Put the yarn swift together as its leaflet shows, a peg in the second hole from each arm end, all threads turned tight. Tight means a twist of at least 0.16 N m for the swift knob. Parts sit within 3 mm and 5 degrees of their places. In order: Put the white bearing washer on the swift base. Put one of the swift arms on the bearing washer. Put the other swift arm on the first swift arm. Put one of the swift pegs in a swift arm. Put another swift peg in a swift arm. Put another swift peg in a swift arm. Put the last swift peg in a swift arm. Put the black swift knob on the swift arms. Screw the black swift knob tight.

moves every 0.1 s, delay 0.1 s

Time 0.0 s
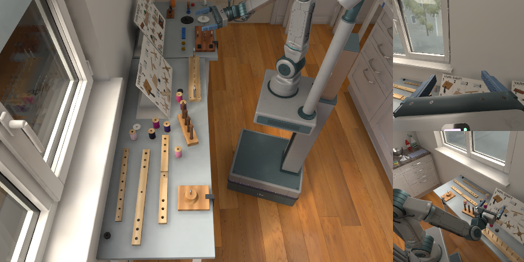C553 R503711579404507474473489596110e611653548

hold
B502500504
B506500514
B512500528
B518501543
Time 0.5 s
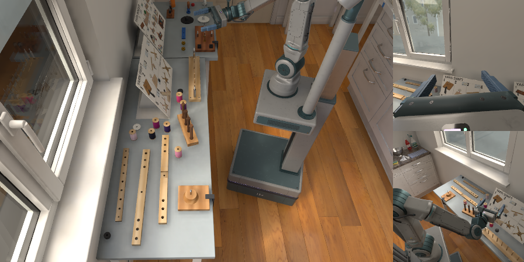C553 R500711575405507470470489595110e608653548

R499500499 B523501555
B528502564
R499500499 B531502570
R499501499 B533502575
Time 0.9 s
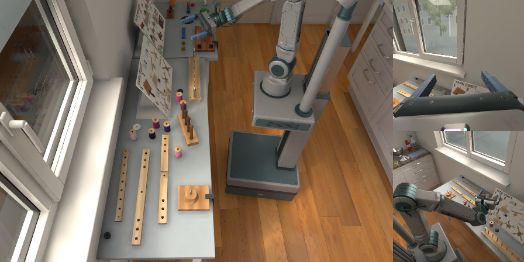C553 R484711553412507454453489588110e596653546

B533502577
B533503577
B531502573
B529502565
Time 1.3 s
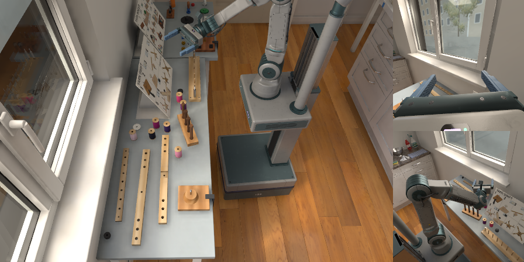C553 R471711522424507435435489575110e582653541

B525502555
B520501546
B514501532
R501499502 B508501518
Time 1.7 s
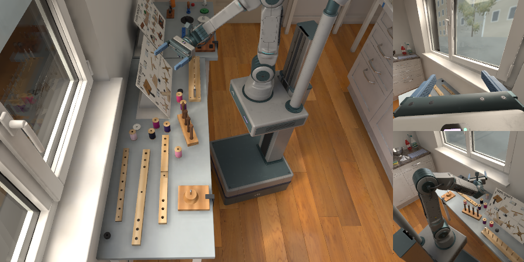C553 R466711502434507425425489565110e573653536

hold
hold
R500500501
hold
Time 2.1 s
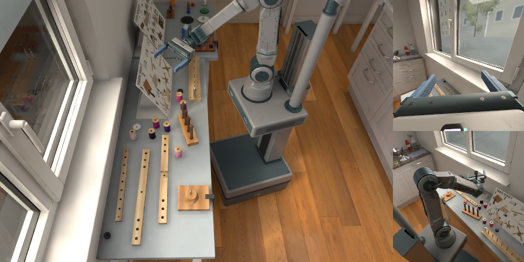C553 R466711501435507425424489564110e573653535

hold
hold
R495510500501503497500 B500500500
R489521500501506494500
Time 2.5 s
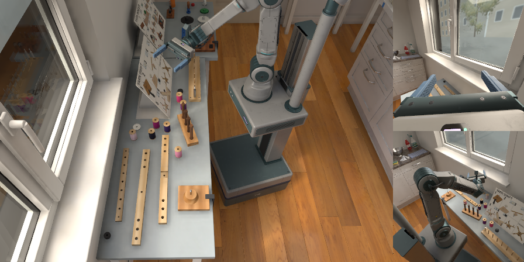C553 R465713501434509426425490566110e572653535

R483532500502509491500
R479540500503511489500
R477545499503513487500
R476547499503514486500
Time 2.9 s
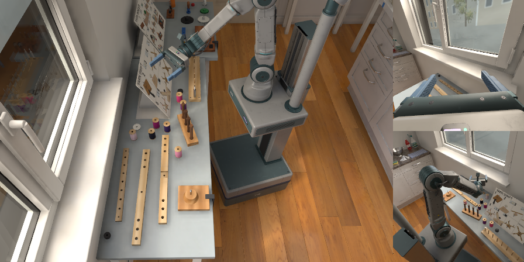C553 R457728501425522437435499576110e563654535

R476547498503514486500
R476547498503513487496
R476548499503514487500
R476547499503514486488
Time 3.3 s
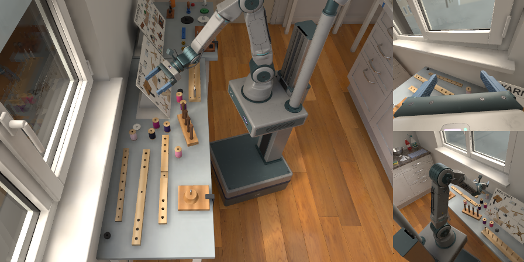C553 R446749501421539454452507588106e548658533

R478546499503514486500
R478546500504514486488
R478547500504514487500e468519472
R478547500503513487492e470522462
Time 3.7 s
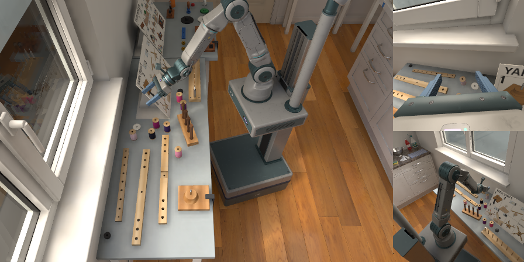C553 R437769500423557472472510596082e534665525

R479546501503513487500e472525457
R479546503504514487488e474528457
R479546505504514487500e474532461
R480547506503514487500e473535469
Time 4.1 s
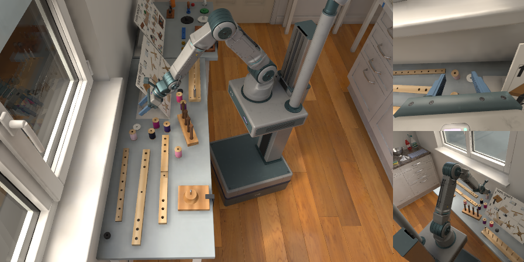C553 R428789501432572489493509599062e522677508

R482547509503514487500e471536480
R483548510503514487500
R486548511503513487500
R489547512503512488500e468536512
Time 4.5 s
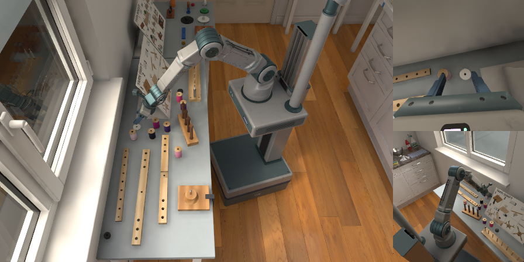C553 R421809505447584504515504599062e509692504

R493537510502509491500e474529515
R495525508502507494500e482521513
R498512504
R500504501
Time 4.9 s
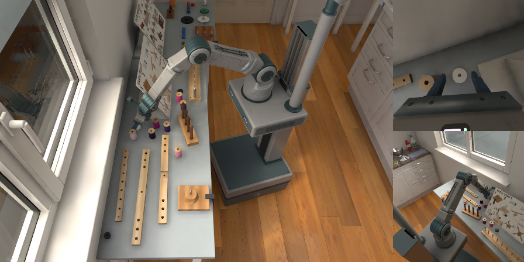C553 R418821509456589512525500597062e501702509

hold
hold
R497508501
R496515501e492512503
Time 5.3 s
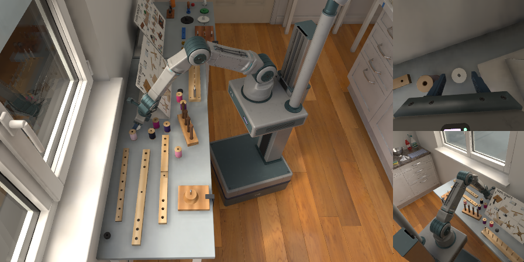C553 R418822509456589512525500597062e500703509

R497519501e492514502
R498515501e495512498
R500509500
R500503500
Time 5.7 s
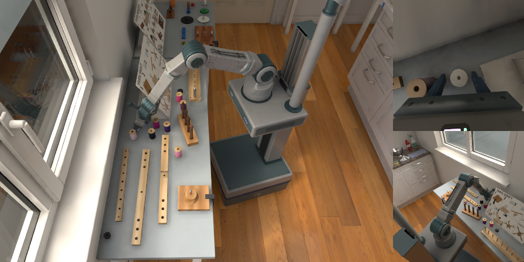C553 R417828509456589511525500597062e498708508

R500501500499500500460
R500501500500500500460
R500501501500500500460
R500501498500500500460
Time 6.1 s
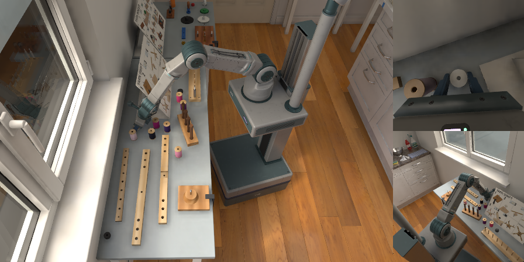C553 R417828509456589511525500597042e498708509

R500501499500500500490
R500501500500500500490
R500501500500500500490
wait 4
R501493499
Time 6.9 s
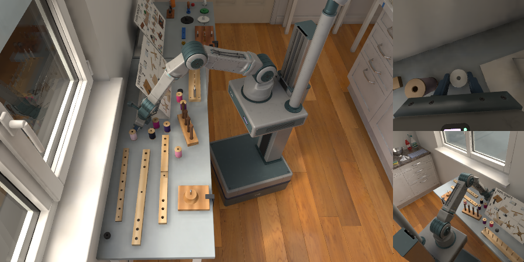C553 R417828509456589511525500597042e498708508

R503484499500498500500
R509473497500495500500
R516469495500492500500
R525467487500489500500
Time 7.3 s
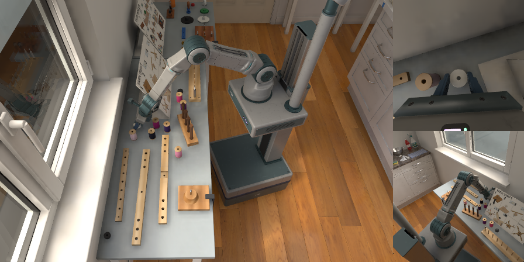C553 R421819508455589508518500598042e502698511

R533468479500486499500
R537472473500485499500
R538477469500486500500
R539483464500486500500
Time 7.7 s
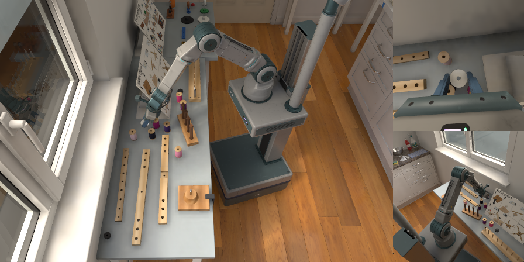C553 R436807497454589499498500600042e514684509

R538487461500486499500
R536490460500486499500
R535492459500486500500
R536494457500486500500
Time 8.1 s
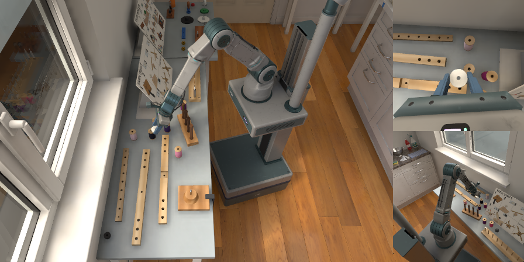C553 R451802480456589489477500597042e524678502

R535495457500486500500
R533496457500487500500
R533497456500487500500
R533498455500486500500
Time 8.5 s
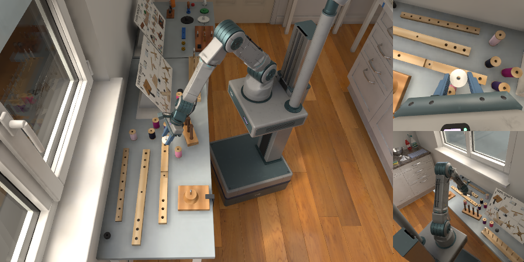C553 R466800461458589481458500591042e533675494

R532498455500486499500
R531499454500487499500
R530500454500487500500
R531501453499486500500
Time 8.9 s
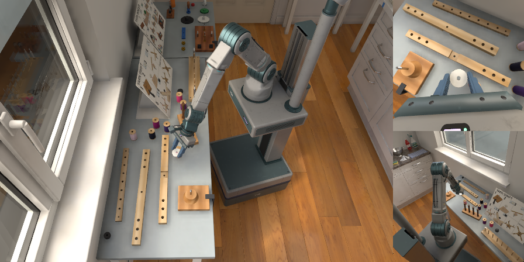C553 R479800442463589474441500581042e537675490

R532501454499485500500e505504487
R531501454500484500500e501506489
R530502454500484500500
R526503459500484500500
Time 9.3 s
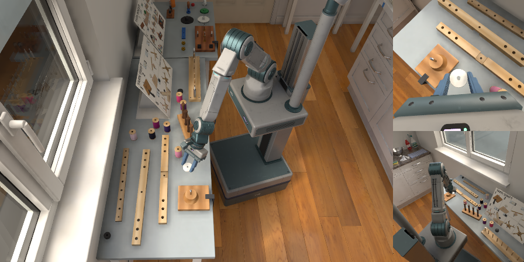C553 R492800422470589466425499566042e538678485

R522504467499484499500
R514503478499487499500
R508503487499491500500
R504502495500495500500
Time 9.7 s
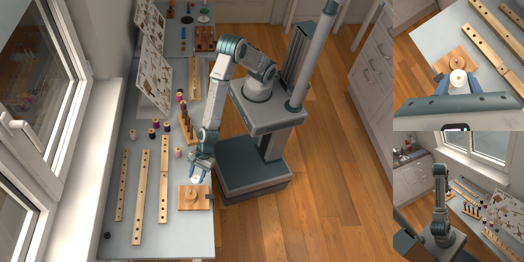C553 R498802411477589461414500550042e533681485

hold
hold
hold
R496500494
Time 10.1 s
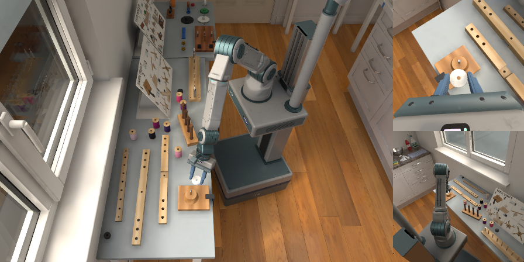C553 R499802411478589460413500549042e532682485

R492500489
R488501485
R488501483
R490502484
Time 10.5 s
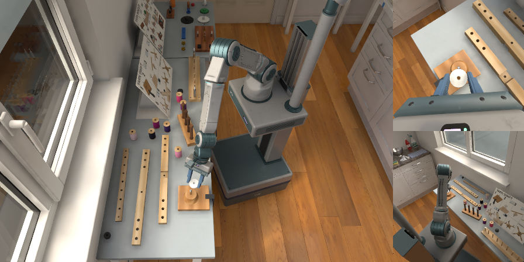C553 R494803405478589461413500549042e526687485

R492503488
R495503493
R497504497
R499506499
